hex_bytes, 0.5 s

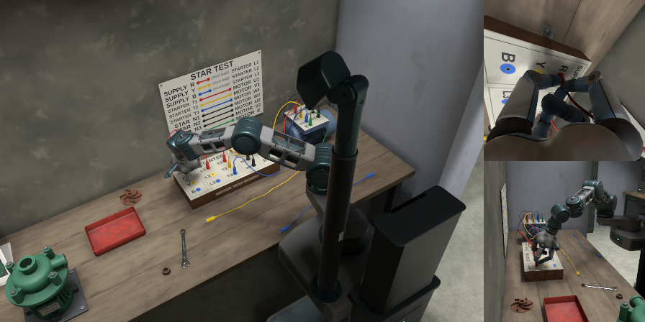R -298 1147 1232, -7 90 42, -12 -43 90, 0, tips 0 -21 158, 10 0 150, 0 -24 98, -7 0 149. Base. Camera 2006, -4 67 74, 100 7 0

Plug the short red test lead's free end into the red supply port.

80980E7D4800800800FFF80074E80090380085280080080070080086C800800800
